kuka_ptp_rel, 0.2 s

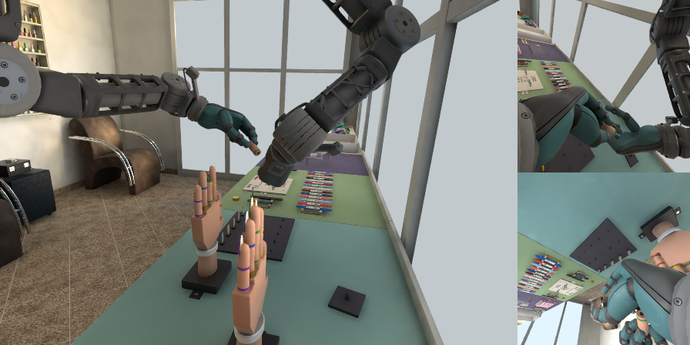R joints -41 36 -71 103 -83 -94 -27, 11 -231 244, 75 -66 3, 26 25 -93, 18, tips 15 24 124, 15 70 125, 6 43 72, -10 41 64. L joints 5 11 -70 99 64 -67 -2, 42 -165 292, -82 -4 -57, -12 99 10, 7, tips 15 -34 124, 23 -54 125, 7 -58 125, -10 -40 59. Torso joints 676. Camera -503 283 425, 72 -64 -28, -66 -75 2

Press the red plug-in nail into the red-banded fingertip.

R: PTP_REL {A1 1.53, A2 6.67, A3 1.69, A4 2.65, A5 1.94, A6 4.46, A7 0.85}
R: GRIP(18.0)
R: SET_middle({middle_x 0.0, middle_y -0.7, middle_z 0.1})
R: SET_ring({ring_x 0.0, ring_y -0.3, ring_z 0.9})
L: PTP_REL {A1 3.80, A2 2.03, A3 -3.03, A4 4.95, A5 -0.88, A6 -3.84, A7 -7.44}
L: GRIP(0.0)
L: SET_thumb({thumb_x 0.1, thumb_y -3.1, thumb_z -0.9})
L: SET_index({index_x -0.1, index_y 2.3, index_z -0.2})
L: SET_middle({middle_x -0.1, middle_y 1.1, middle_z -0.9})
